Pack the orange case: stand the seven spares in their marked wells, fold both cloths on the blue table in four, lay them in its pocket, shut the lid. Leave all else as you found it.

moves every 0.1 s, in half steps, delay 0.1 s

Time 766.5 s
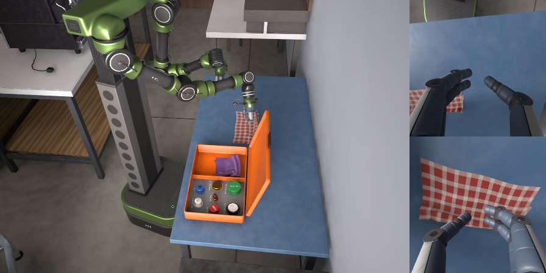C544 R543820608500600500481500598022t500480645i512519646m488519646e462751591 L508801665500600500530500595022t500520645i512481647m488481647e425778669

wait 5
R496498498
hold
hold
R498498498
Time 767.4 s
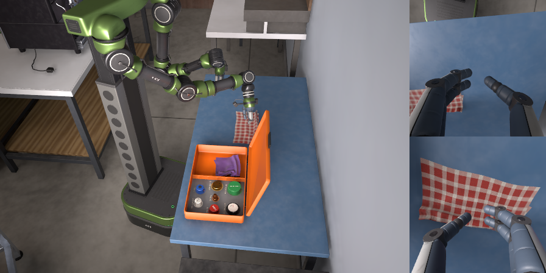C544 R543820608500600500481500598022t500480645i512519646m488519646e462751591 L508801665500600500529500596022t500520645i512481647m488481647e425778669

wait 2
R504512498500492500500t500493500i500507500m500507500
R508528498500486500500
R510546498500482500500
R508554498500484500500
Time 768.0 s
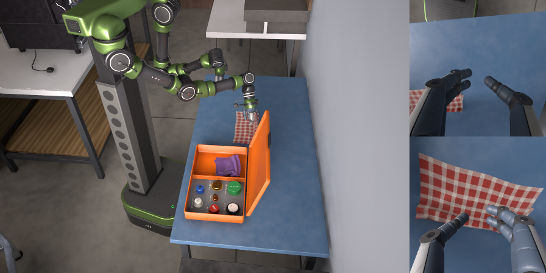C544 R545823608500600500476500597034t500474645i512525646m488525646e463749591 L508801665500600500529500596022t500520645i512481647m488481647e425778669

R504550498
R502536498
R498520498
hold
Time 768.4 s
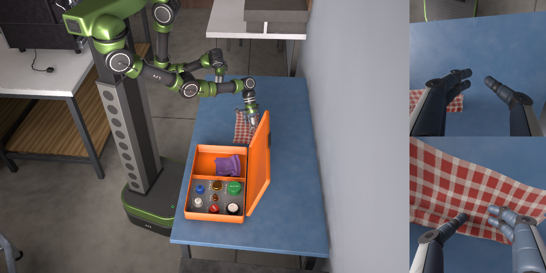C544 R545830608500600500472500596036t500473645i512526646m488526646e465747592 L508801665500600500529500596022t500520645i512481647m488481647e425778669

hold
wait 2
R496504498t500504500i500496500m500497500
Rm500496500 L498498498
Rt500504500i500496500m500496500
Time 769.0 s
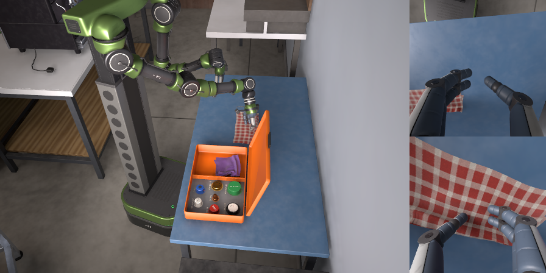C544 R546830608500600500471500596035t500474645i512526646m488525646e466746592 L508801665500600500529500596022t500520645i512481647m488481647e425778669

Rt500504500i500496500m500496500
Rt500504500i500496500m500496500
Rt500504500m500496500
Rt500504501i500496501m500496501
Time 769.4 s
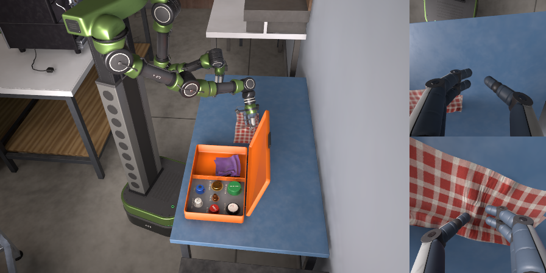C544 R546830608500600500472500596024t500479645i512520646m488520646e466746592 L508801665500600500529500596022t500520645i512481647m488481647e425778669

Rt500504501i500496501m500496501
Rt500504500i500496500m500496500
Rt500505500i500495500m500495500
Rt500505500i500495500m500495500
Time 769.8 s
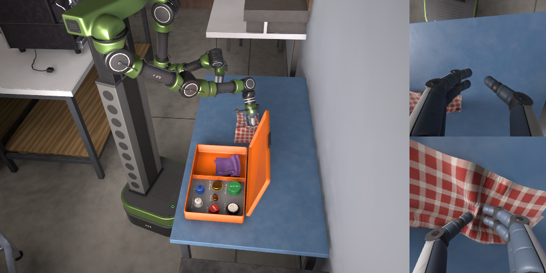C544 R546830608500600500471500596016t500483645i512516647m488516647e466746592 L508801665500600500529500596022t500520645i512481647m488481647e425778669

Rt500504500i500495500m500495500
Rt500504500i500495500m500495500
Rt500504500i500495500m500495500
Rt500504500i500495500m500495500
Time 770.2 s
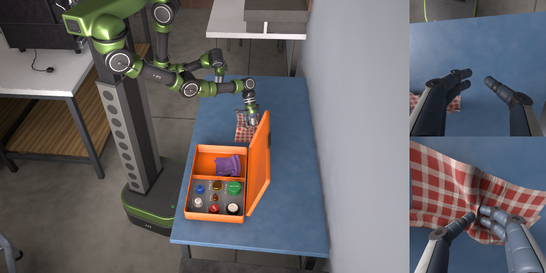C544 R546830608500600500471500596005t500488645i512511646m488510647e466746592 L508801665500600500529500596022t500520645i512481647m488481647e425778669

Rt500504500i500495500m500495500
Rt500505500i500495500m500495500
Rt500505500i500495500m500494500
R494506498t500500499i500494500m500494500
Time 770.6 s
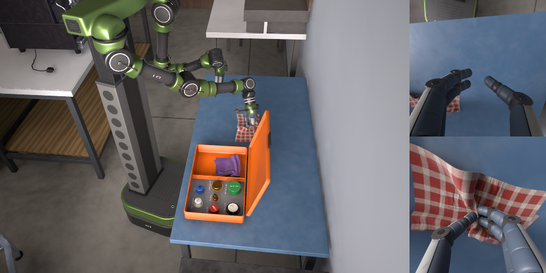C544 R546830608500600500471500596000t500491646i512507647m488507647e466746592 L508801665500600500529500596022t500520645i512481647m488481647e425778669

Rt500500499i500493499m500495499
Rt500507497i500494497m500494497
Rt500517493i500490494m500489494
Rt500524488i500485491m500484491
Rt500524487i500483491m500483491
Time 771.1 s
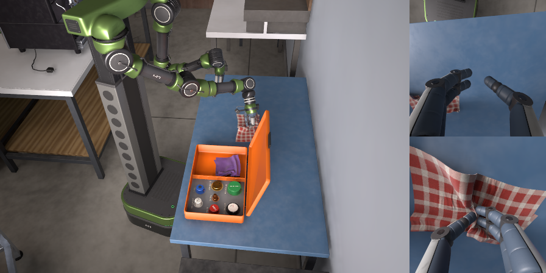C544 R546830608500600500472500596000t500491646i512505647m488504647e466746592 L508801665500600500529500596022t500520645i512481647m488481647e425778669

R494504498t500523488
R494486500
R494464498
R496436498
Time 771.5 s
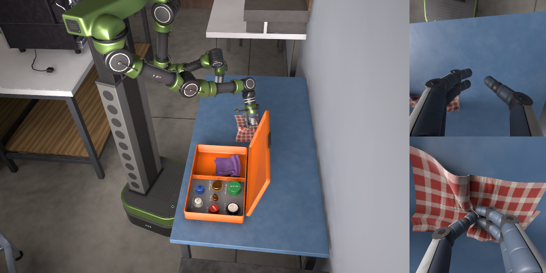C544 R545829608500600500472500596000t500493645i512505646m488504646e465747591 L508801665500600500529500596022t500520645i512481647m488481647e425778669

R498414498
R498398498500498500500
R496388500500496500500
R496380500500496500500
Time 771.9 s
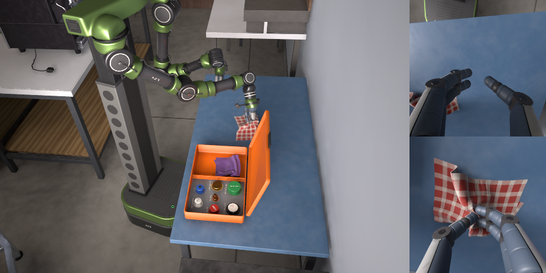C544 R546816608500600500471500596000t500493645i512505646m488504646e461751590 L508801664500600500529500596022t500520645i512481647m488481647e425778669

R496378500500494500500
R496392498
R496410498
R496440498500498500500
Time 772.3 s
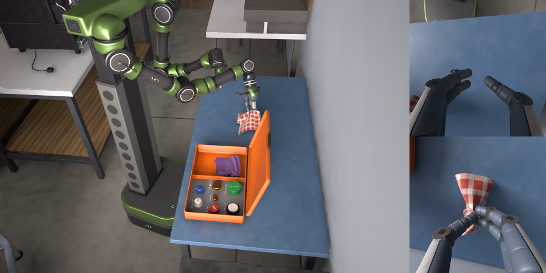C544 R546798608501600500469500595000t500493645i512505646m488504646e461752590 L508801665500600500529500596022t500520645i512481647m488481647e425778669

hold
hold
hold
hold
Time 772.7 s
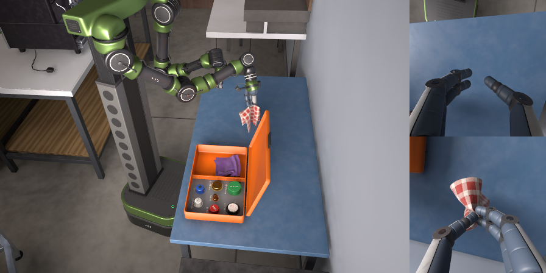C544 R545793608500600500468500595000t500493645i512505646m488504646e461751590 L508801665500600500529500596022t500520645i512481647m488481647e425778669

hold
hold
hold
hold
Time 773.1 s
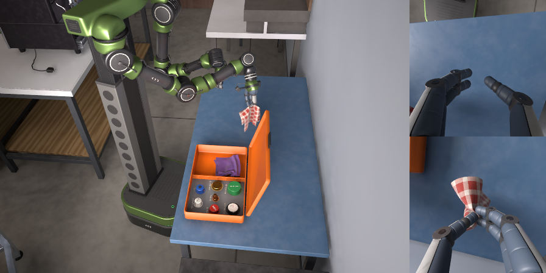C544 R545792608500600500468500595000t500493645i512505646m488504646e461751590 L508801665500600500529500596022t500520645i512481647m488481647e425778669

hold
hold
hold
hold
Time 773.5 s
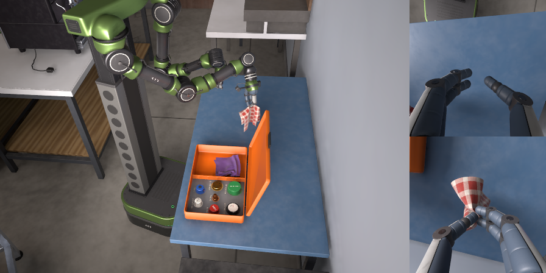C544 R545792608500600500468500595000t500493645i512505646m488504646e461751590 L508801665500600500529500596022t500520645i512481647m488481647e425778669

hold
hold
hold
hold
